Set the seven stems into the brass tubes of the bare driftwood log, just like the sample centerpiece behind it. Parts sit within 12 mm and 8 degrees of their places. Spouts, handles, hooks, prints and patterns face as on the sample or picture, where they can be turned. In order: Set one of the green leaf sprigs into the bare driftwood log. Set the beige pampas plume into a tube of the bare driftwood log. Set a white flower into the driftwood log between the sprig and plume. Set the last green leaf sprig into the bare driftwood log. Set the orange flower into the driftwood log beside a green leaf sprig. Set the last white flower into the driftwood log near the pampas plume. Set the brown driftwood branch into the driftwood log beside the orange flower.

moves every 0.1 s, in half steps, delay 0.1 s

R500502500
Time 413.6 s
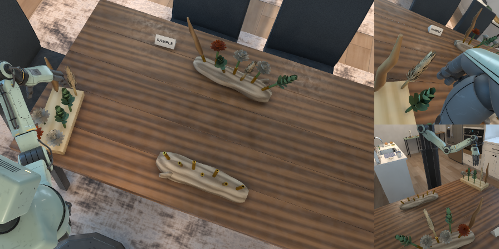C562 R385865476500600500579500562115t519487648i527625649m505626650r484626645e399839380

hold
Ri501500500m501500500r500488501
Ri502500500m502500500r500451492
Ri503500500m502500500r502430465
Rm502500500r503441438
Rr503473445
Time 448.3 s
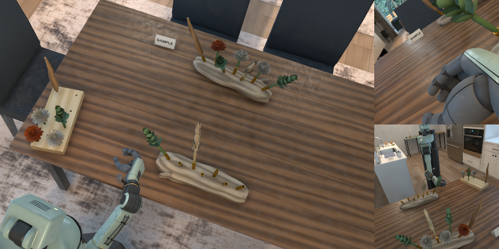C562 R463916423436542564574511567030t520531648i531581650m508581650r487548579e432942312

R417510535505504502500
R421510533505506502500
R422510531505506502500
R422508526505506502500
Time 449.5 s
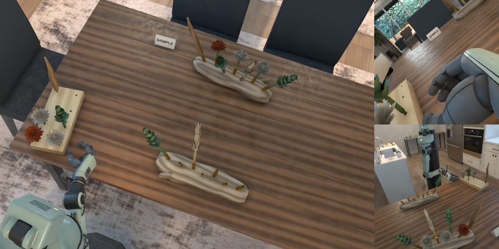C562 R412920430444530577581503558030t520531648i531581650m508581650r487548579e436940290

R456508472510502502500
R469506486507500501500
R481504498
R490504502
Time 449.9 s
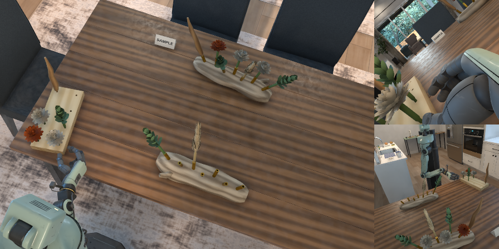C562 R404920425444524579582500558030t520531648i531581650m508581650r487548579e443938285

hold
hold
R488500517
R475498536
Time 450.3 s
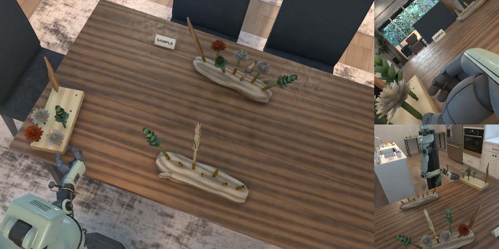C562 R403920426444524579582500558030t520531648i531581650m508581650r487548579e443938286

R468498544
R470500543
R473502537
R479502530
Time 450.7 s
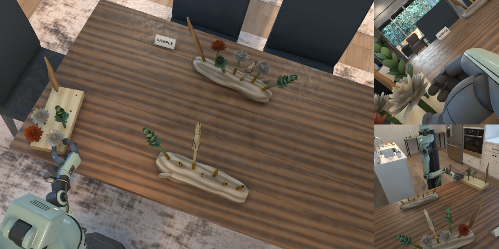C562 R396920435444524579582500558030t520531648i531581650m508581650r487548579e439941297

R488502517
hold
hold
Rt500501500i500498500m500498500
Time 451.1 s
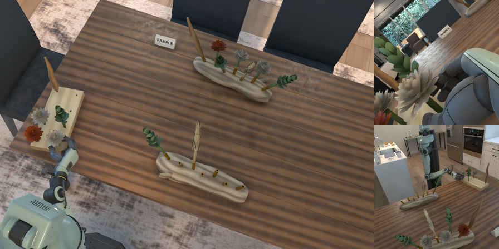C562 R394920438444524579581500558030t520531648i531581650m508581650r487548579e437941302

Rt500504500i500494500m500495500
hold
Ri500494500m500495500
Rt499503501i500494500m500495500
Ri500494500m500495500
